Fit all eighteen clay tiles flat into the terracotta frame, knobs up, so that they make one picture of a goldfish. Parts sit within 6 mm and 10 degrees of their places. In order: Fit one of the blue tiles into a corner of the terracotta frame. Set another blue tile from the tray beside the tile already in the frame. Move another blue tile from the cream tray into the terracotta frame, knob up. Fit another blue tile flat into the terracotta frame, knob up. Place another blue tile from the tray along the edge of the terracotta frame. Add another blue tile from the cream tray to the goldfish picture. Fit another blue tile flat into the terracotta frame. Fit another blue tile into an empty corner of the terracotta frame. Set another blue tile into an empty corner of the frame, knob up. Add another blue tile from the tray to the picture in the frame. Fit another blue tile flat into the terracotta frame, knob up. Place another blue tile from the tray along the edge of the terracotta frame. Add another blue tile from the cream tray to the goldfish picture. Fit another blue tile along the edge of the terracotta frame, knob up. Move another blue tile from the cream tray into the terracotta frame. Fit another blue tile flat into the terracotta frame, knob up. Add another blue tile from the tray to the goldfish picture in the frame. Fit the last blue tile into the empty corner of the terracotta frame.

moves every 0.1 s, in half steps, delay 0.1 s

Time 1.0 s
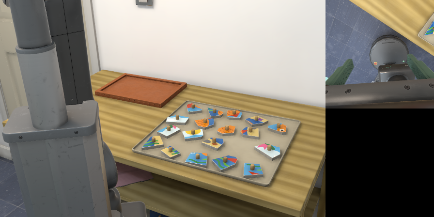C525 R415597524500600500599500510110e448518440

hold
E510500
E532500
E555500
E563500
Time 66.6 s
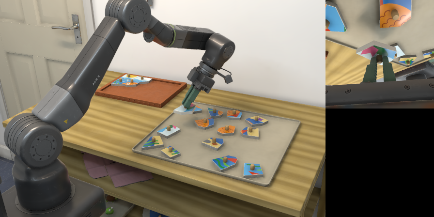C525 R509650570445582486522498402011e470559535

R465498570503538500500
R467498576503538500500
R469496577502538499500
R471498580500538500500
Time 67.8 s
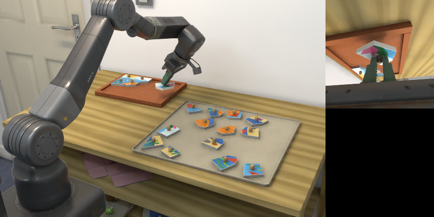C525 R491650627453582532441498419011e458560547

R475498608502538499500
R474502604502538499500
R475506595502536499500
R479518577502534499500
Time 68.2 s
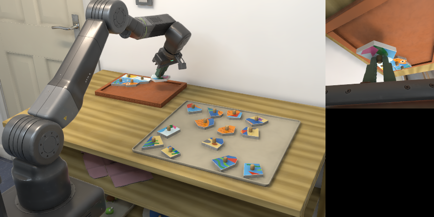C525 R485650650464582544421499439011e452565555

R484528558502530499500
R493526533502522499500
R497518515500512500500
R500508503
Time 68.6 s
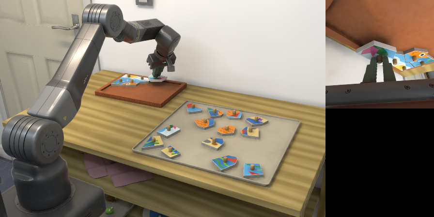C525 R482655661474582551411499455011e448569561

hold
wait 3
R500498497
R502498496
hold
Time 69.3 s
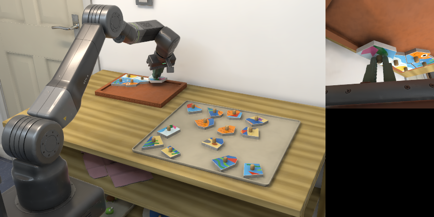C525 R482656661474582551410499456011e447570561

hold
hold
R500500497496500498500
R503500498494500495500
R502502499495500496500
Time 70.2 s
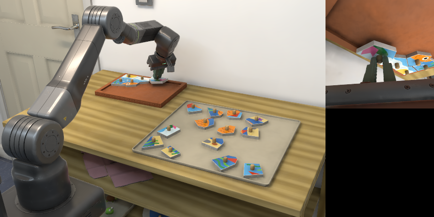C525 R483658661476585547410499456011e447571562

R500510500
R500506500
hold
hold
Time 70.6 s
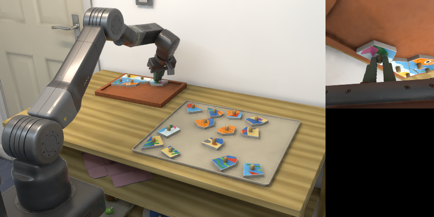C525 R483660661475584548410499456011e448573563

R499500498499500498517
hold
hold
hold
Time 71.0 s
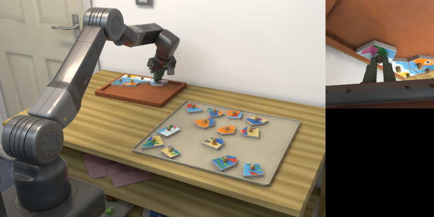C525 R483661661476584548410499456011e447573563

hold
hold
R499494498
R500482497
R501466494
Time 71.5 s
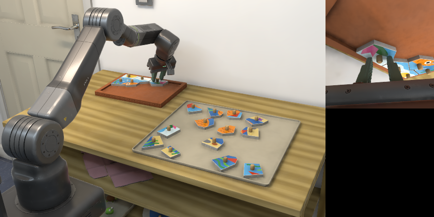C525 R483661661476585547410499456028e447573563

R505452484497500500500
R513450467495498496500
R526464442492498496500
R536480422489496496500
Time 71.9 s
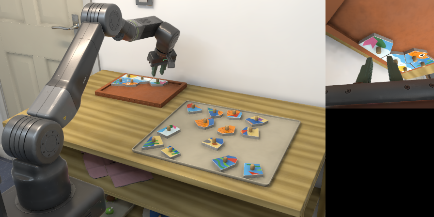C525 R484652658477586546411499455028e447567560

R543492409488496494500
R547498403490496493500
R548498402488496494500
R550498404488496494500
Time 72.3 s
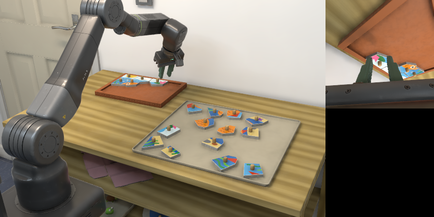C525 R493650639479590538412500453028e450559551

R550500408488496494500
R554500413487496493500
R556498419488496491500
R557498420490496493500
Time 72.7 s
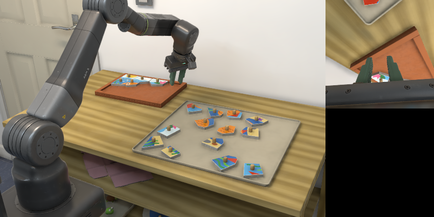C525 R504650620482594530413499450028e454554544

R561498425488496494500
R562498430487496493500
R564500436488496491500
R566498439490496493500
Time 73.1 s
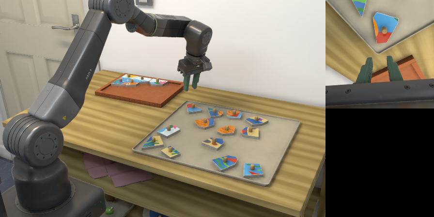C525 R518650604486597521415499448028e459553539

R570498441490496493500
R573500444488496491500
R575498450488496491500
R573500454490496493500
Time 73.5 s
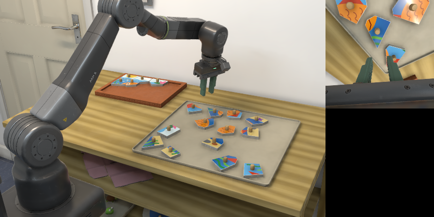C525 R533650591491599513416500445028e466557536

R571504455490496493500
R565510460488496491500
R552524470490496490500
R537538479491496492500
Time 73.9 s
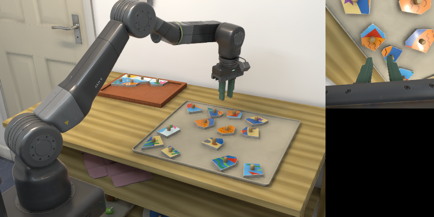C525 R549651581496600505418499443028e474564535

R522536486
R510526493498500497500
R500512497
hold
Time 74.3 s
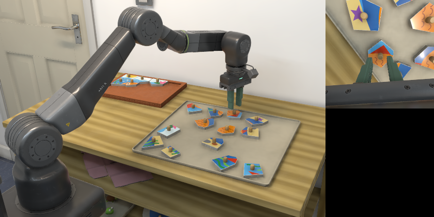C525 R555658578500600500419500441028e478569536

hold
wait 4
R496496501
hold
hold
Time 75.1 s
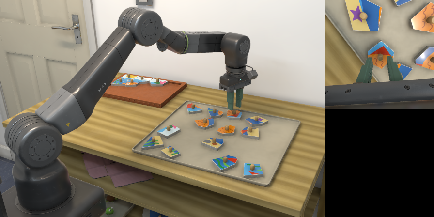C525 R555659578500600500419500441028e478569537

hold
R499512498
R498522497
R498524497
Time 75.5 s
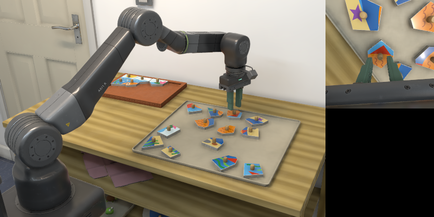C525 R555660579500600500419500441028e478569537

R496518498
R497510500
hold
hold
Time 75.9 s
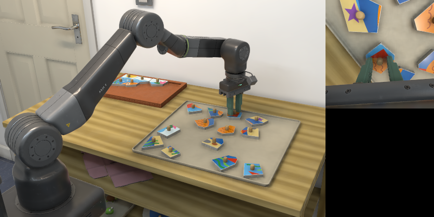C525 R555664578500600500419500441028e479571537

R497498500500500500479
hold
hold
hold
hold
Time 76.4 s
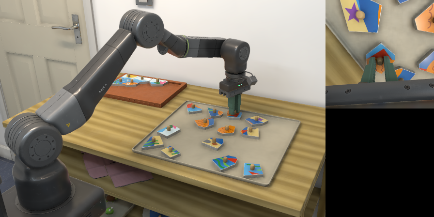C525 R555664578500600500419500441011e479571537

hold
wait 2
R499480498
R497458500500498500500
R489442506500490500500
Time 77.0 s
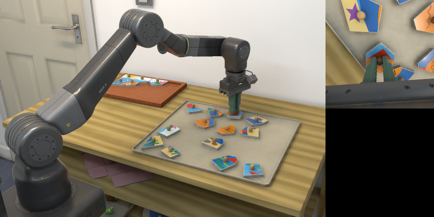C525 R555662578500600500419500441011e478571537

R478438514500482500500
R465448530500472500500
R452468539500466500500
R443486547500462500500
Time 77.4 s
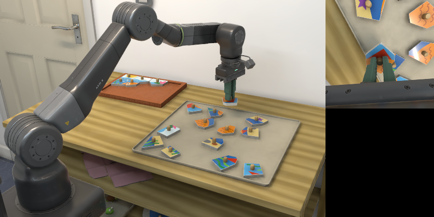C525 R550651583500600500430500429011e474565537

R441494548500462500500
R441496551500462500500
R439498552500464500500
R439500552500464500500
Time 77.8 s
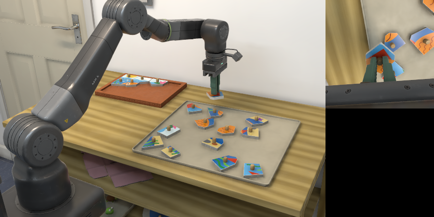C525 R537650594500600500453500412011e467562541

R441498551500462500500
R439498549500462500500
R438498550501464502500
R439498552501464502500
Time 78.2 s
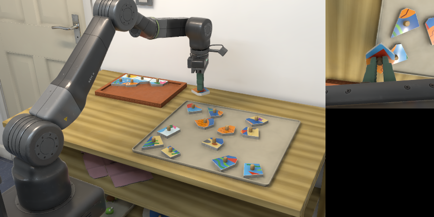C525 R524650605500600500479500402011e460561546

R441496551502462499500
R439498549502462499500
R439498549500464500500
R441498551500464500500
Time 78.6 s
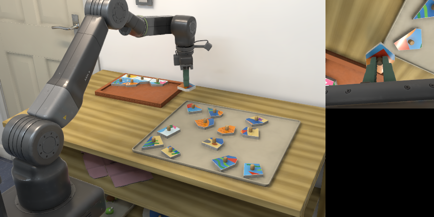C525 R511650616500600500507500400011e453560551

R441498551500462500500
R442498550500462500500
R442498550501464502500
R441498551501464502500
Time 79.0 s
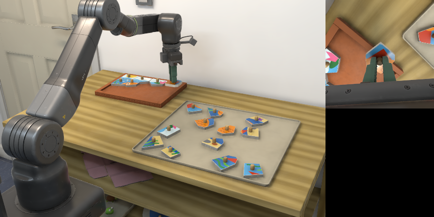C525 R499650627500600500534500406011e446562556

R441498551500462500500
R439498549500462500500
R441498548500464500500
R442498550500464500500
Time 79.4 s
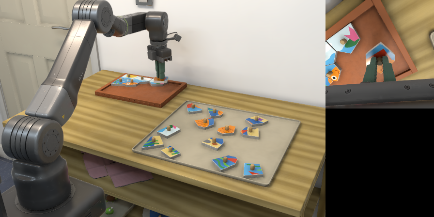C525 R486650639500600500559500419011e440566562

R442500550500462500500
R445502547501462502500
R449506542503464500500
R460522533502466499500
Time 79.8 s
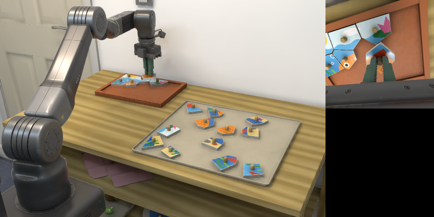C525 R474650650500600500579500439011e434572568

R468534524500470500500
R483534513500480500500
R492524506500490500500
R499510498
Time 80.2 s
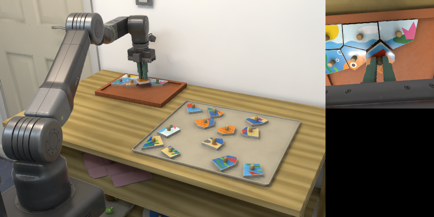C525 R468657655500600500589500455011e431577572

hold
hold
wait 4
R502498496
R502498496500498500500
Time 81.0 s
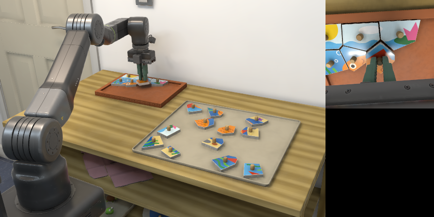C525 R468658655500600499589500455011e431578572

hold
hold
R500502497
R500508497
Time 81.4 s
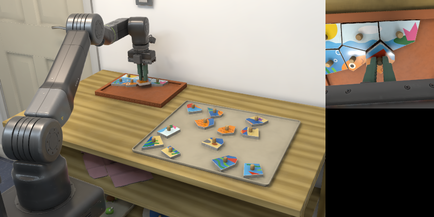C525 R469658654500600499590500456011e431578572

R502512499
R500514500
R499514498
R499512498
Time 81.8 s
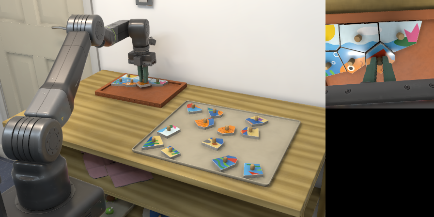C525 R469661655500600499590500456011e431580573

R500506500503500500500
hold
R500500497
hold
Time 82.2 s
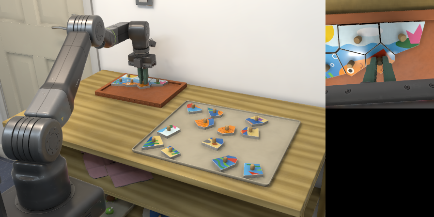C525 R469662655500600500590500456011e431580573

R500500497500500500517
hold
hold
hold
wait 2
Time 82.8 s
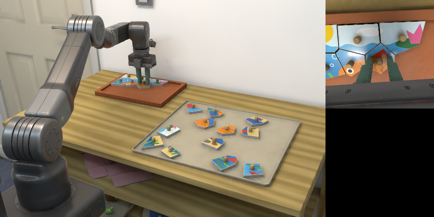C525 R469663655500600500590500456028e431580573

R500494497
R500480497
R502464496
R510448487500504500500
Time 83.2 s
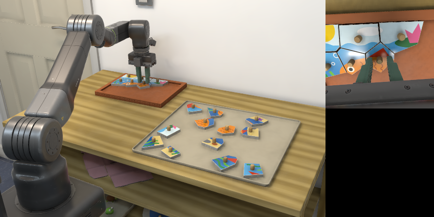C525 R469660655500600500590500456028e431579573

R523444475500510500500
R541456455500514500500
R556476439500516500500
R568488428500518500500
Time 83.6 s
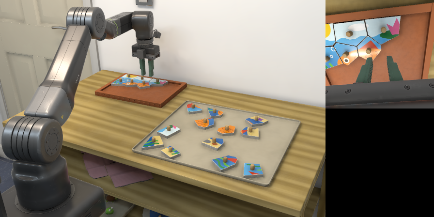C525 R475651648500600500586500449028e433572568

R571494422500518500500
R575498420500518500500
R575498420500518500500
R573498421500518500500
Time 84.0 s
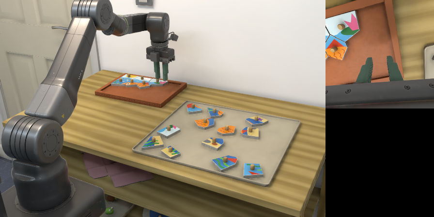C525 R491650632500600500578501438028e440563559

R573498421499518498500
R574498423499518498500
R573498421500518500500
R571498422500520500500
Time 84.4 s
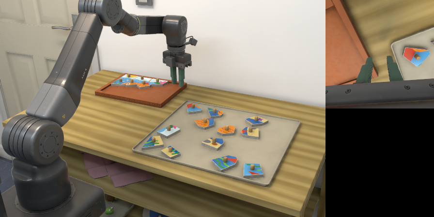C525 R507650615500600500569500428028e448558551

R571498422500520500500
R571500422500518500500
R571500422499518498500
R569502426499518498500
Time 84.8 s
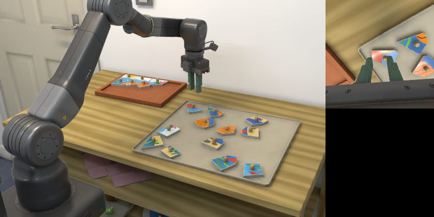C525 R523650598500600501558501419028e457555543

R563510434500518500500
R550526447500516500500
R537540459499514498500
R519538475499510498500
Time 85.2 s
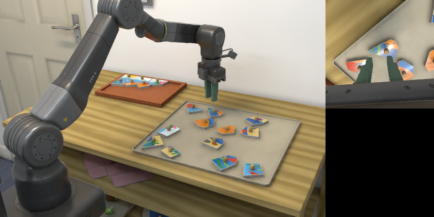C525 R536654585500600500547500412028e465557538

R509526488500506500500
R500510497
R499502498
R497498500
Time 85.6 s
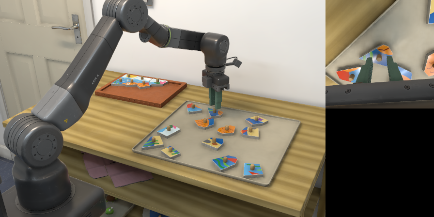C525 R538659583500600500544500410028e468559538

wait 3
R496498501
hold
R496498501
hold
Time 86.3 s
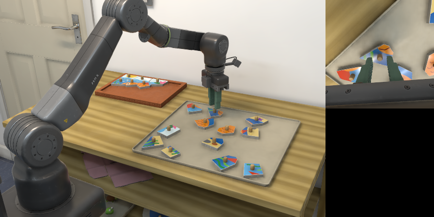C525 R537659583500600500544500410028e468559538

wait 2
R499510498
R498522497
R498524497
R499516498
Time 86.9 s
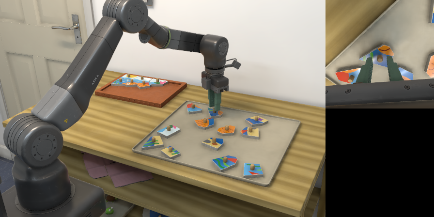C525 R537662583500600500544500410028e468560538

R499508498
hold
hold
R497498500500500500479
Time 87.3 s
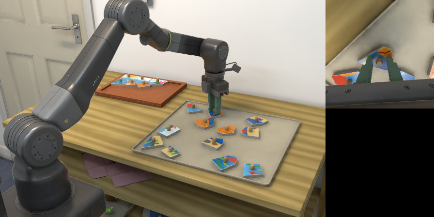C525 R537664583500600500544500410028e469561539

hold
hold
hold
hold
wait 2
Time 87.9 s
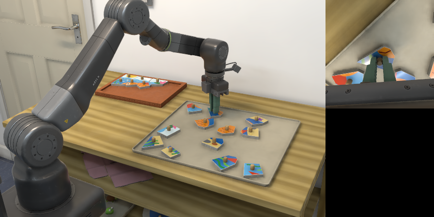C525 R537664583500600500544500410011e469561539

hold
R499478498500500500504
R496458501
R486442508502498499500
R470440520500494500500
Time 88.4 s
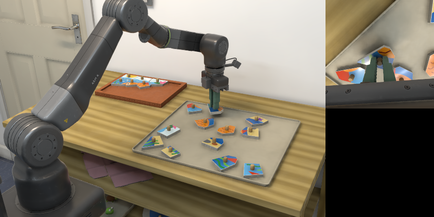C525 R537659583500600500544500410011e468559538

R445452537500492500500
R426470552500490500500
R412484560500490500500
R408494564500490500500
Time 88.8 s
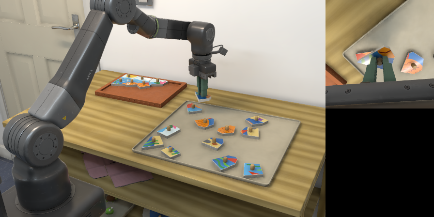C525 R525650592500600500550500413011e460554539

R404498566500490500500
R406498568500490500500
R406498565500490500500
R406498565501490502500
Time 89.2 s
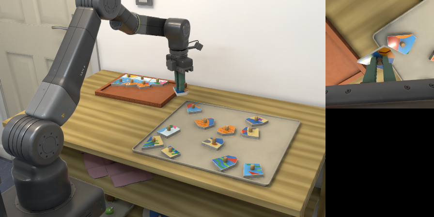C525 R504650607500600500556500417011e449551544

R404498566501490502500
R407498566500490500500
R407500566500490500500
R406500565501490502500
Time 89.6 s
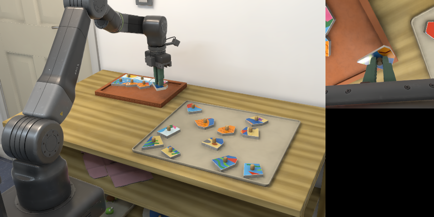C525 R484650621500600500562500422011e438552551

R406498565501490502500
R406496565500490500500
R407498566500490500500
R409498565501490502500
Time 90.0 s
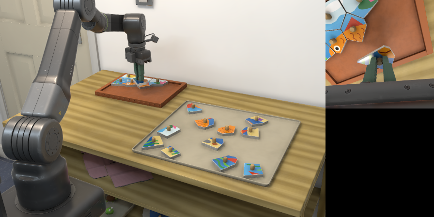C525 R464650636500600499568500427011e428556557

R414502561501490502500
R420508554500490500500
R436522544502490499500
R454534533503490500500
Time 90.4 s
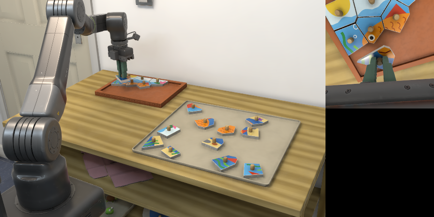C525 R446651649500600499573499432011e419562565

R473532518501494502500
R488524507
R496510501
hold
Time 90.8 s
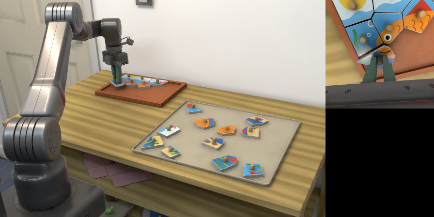C525 R440658653500600500576500435011e416568569

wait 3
R502498496
R504498495
hold
hold
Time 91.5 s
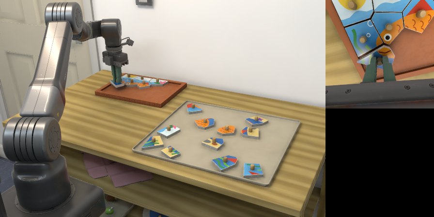C525 R441658653500600500576500435011e416568569

hold
R502502499
R502508499500498500500
R502512499
R500512497
